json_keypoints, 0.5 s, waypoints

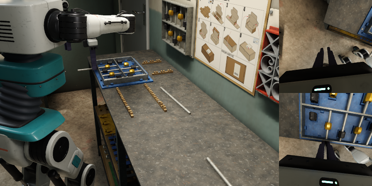R 493 -36 31, 0 0 -100, -79 -61 0, 9. L 625 216 81, 0 0 -100, -42 -91 0, 17. Base. Camera -743 -789 552, 84 33 -43, 36 -93 -2
{"right": {"points": [492.9, -36.0, 151.1, 504.9, -27.2, 31.1, 481.6, -45.3, 31.1]}, "left": {"points": [625.9, 216.1, 201.2, 617.7, 199.8, 81.2, 632.9, 233.1, 81.3]}, "base": [0.0, 0.0, 0.000]}

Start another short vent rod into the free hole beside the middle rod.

{"right": {"points": [493.1, -35.7, 151.0, 511.2, -22.8, 31.0, 475.7, -49.6, 31.1]}, "left": {"points": [625.1, 216.1, 201.6, 617.3, 199.8, 81.6, 632.6, 233.1, 81.6]}, "base": [-0.3, 0.0, 0.000]}
